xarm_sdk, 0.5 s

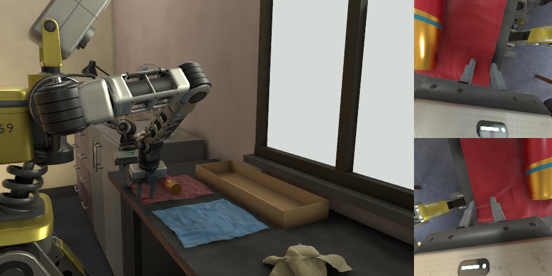R 305 125 16, 0 34 -94, 100 1 0, 32. L 305 282 16, 0 -34 -94, -100 -1 0, 34. Base. Camera -2 -935 414, 44 88 -18, 89 -45 1
right.set_servo_cartesian([305.2, 125.0, 15.7, 179.9, -19.9, 90.7])
right.set_gripper_position(250)
left.set_servo_cartesian([305.2, 282.2, 15.7, -179.9, -19.9, -89.6])
left.set_gripper_position(260)
base.move(0.0, 0.0, 0.0)

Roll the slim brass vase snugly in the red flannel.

right.set_servo_cartesian([306.0, 124.3, 11.6, 180.0, -19.7, 90.6])
left.set_servo_cartesian([305.1, 282.6, 11.5, -179.9, -19.9, -89.6])
left.set_gripper_position(237)
base.move(-0.1, 0.0, 0.0)
